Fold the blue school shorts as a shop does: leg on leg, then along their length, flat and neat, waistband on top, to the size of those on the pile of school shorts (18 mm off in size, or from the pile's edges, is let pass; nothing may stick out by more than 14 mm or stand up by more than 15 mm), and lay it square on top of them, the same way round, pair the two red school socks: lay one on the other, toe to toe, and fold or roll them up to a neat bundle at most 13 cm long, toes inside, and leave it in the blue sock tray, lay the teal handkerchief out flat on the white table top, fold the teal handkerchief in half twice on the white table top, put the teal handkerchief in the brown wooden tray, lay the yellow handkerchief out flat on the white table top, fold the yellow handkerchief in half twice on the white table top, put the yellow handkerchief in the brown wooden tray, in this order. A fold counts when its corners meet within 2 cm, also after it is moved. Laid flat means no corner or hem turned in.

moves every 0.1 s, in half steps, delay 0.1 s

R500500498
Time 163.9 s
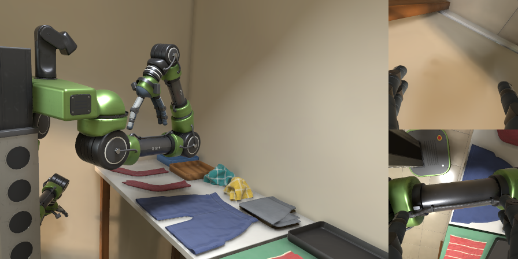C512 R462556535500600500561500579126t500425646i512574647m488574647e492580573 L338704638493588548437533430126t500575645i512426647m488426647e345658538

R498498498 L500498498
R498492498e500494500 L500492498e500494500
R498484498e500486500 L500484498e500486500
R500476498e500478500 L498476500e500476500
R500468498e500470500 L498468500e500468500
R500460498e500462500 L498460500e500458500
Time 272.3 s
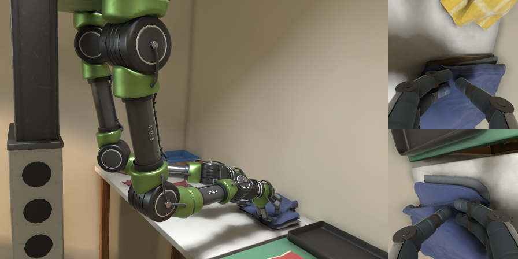C512 R578635546551579536433562458005t500488645i512510647m488510647e478588458 L559635575552579533566439544005t500512645i512490646m488490646e433589546

L498506500i500497502m500493502
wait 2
Ri500504500 Li500496501
R500502498 L498504500
R498496498 L498498500m500492503
R498488498 L498488500
R498478498 L498478500i500496501
R500470498i500503501m500506501 L498470500
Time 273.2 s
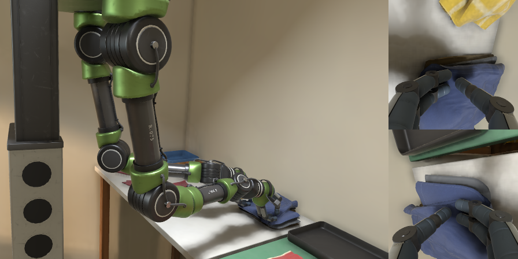C512 R578634546550579536433562458006t500488645i512512646m488512647e478588458 L559633575552579533566439544006t500512645i512489647m488488647e433589546

R500464498i500502501m500504501 L498464500m500495501
R502460500i500499500m500502500 L500462500i500499500m500497500
R502460502i500497500m500497499 L502460502i500502499m500503499
R505460503m500495499 L505462503i500503499m500505498
R507462505 L507462505m500505498
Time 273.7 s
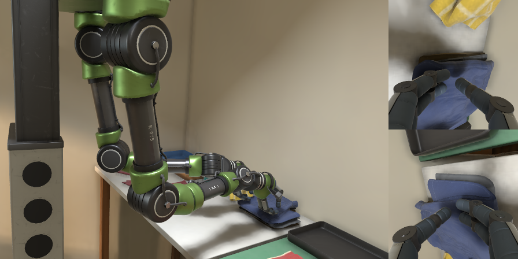C512 R579626546550579536433562458008t500488645i512512647m488514647e477589458 L559626575552579533566439544009t500512645i512487647m488485648e432589546

R507464505 L507466505
R507470505 L505470505m500502500
R503478504 L503478504
R500488500 Lm500501500
L500494500
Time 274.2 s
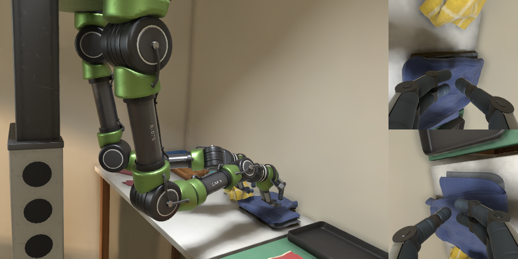C512 R580620547550579536433562458006t500488645i512511647m488511647e479588459 L560620576552579533566439544006t500512645i512489647m488489647e433588546

hold
hold
R503500504 L505500503
R505502507 L509500507500500498500
R510504513 L518502511
R515504516 L525504516
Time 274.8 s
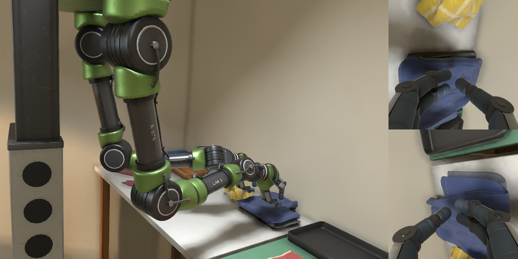C512 R581620548550579536433562458006t500488645i512511647m488511647e479588460 L562620577552579533565438544005t500512645i512489647m488489647e434588546

R517504518 L529506518
R517506518 L529506520
R517506518502500500500 L529506518
R517506520 L527506520500500498500
R517506520 L527506518
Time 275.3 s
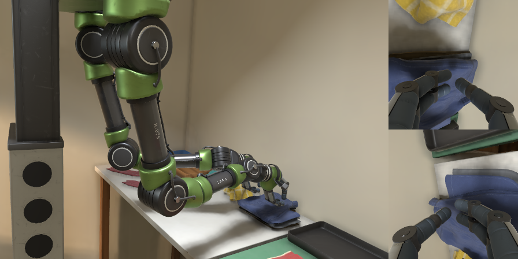C512 R585622552550579536433562459006t500488645i512511647m488511647e483587463 L568622581552579533565438544005t500512645i512489647m488489647e441587547

R517508518 L527508518
R517508518502500500500 L529508518500500498500
R517510518 L529510520
R517514518 L527514518
R515520518502500498500 L522520515500502498500
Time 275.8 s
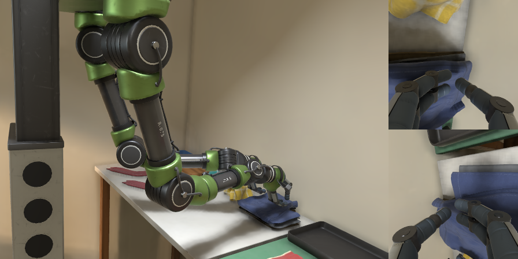C512 R589624556551578537433562459006t500488645i512511647m488511647e487585467 L575624585553578532565438544005t500512645i512489647m488489647e447585549

R515524516 L518524511501502496500
R510528513504498497500 L512528510
R505532507 L507532507
R502534502502500498500 L503532504
R500530500 L500530500
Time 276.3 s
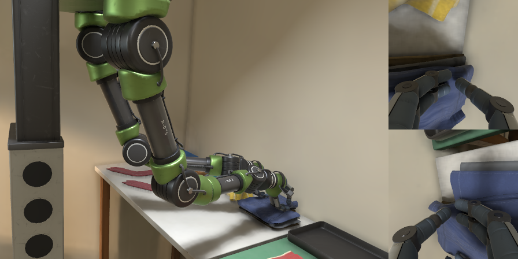C512 R592630559551577538434564460006t500488645i512511647m488511647e490583471 L578630588555577532564436543005t500512645i512489647m488489647e452583550

R498522500 L498522498
R498512498 L498514498
R498508498i500501500
Ri500502500m500502500 Lm500498501
hold
